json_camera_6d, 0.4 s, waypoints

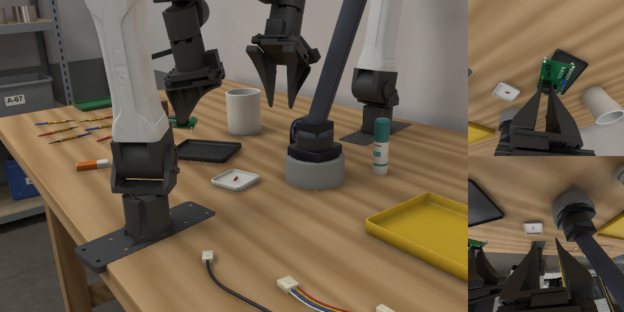R 84 -97 828, -17 98 -9, 90 11 -41, 34. L -99 -74 885, 20 88 43, 13 -46 88, 14. Camera 319, -5 -94 -34
{"right": {"position": [0.084, -0.097, 0.828], "rotation": [0.394, 0.155, 0.906, 0.904, 0.114, -0.412], "gripper": 0.034}, "left": {"position": [-0.099, -0.074, 0.885], "rotation": [-0.972, 0.120, 0.202, 0.126, -0.460, 0.879], "gripper": 0.014}}

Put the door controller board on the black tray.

{"right": {"position": [0.089, -0.103, 0.831], "rotation": [0.395, 0.154, 0.906, 0.904, 0.114, -0.413], "gripper": 0.034}, "left": {"position": [-0.064, -0.069, 0.923], "rotation": [-0.913, 0.118, 0.390, 0.330, -0.350, 0.877], "gripper": 0.004}}
